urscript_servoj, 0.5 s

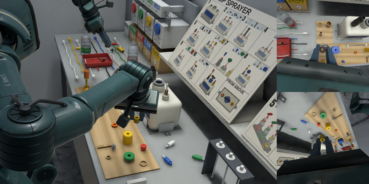R joints 72 83 -77 123 -82 60 -26, 399 -266 188, 24 44 -87, -88 47 0, 16. L joints 115 66 -120 129 70 -59 -126, 450 234 212, 48 -12 -87, -25 -97 0, 21. Torso joints 408. Base. Camera 120 -933 689, 33 80 -50, 94 -35 7
servoj([1.2538, 1.4444, -1.3360, 2.1433, -1.4326, 1.0464, -0.4510]) # right
rq_move(218) # right
servoj([2.0157, 1.1452, -2.0952, 2.2434, 1.2151, -1.0301, -2.1948]) # left
rq_move(205) # left
set_torso([0.408])
set_base([0.000, 0.000, 0.0000])

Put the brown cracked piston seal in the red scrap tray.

servoj([1.2547, 1.4436, -1.3356, 2.1432, -1.4335, 1.0481, -0.4495]) # right
rq_move(228) # right
servoj([2.0039, 1.4858, -2.1123, 2.1481, 1.1946, -1.0629, -2.3887]) # left
rq_move(219) # left
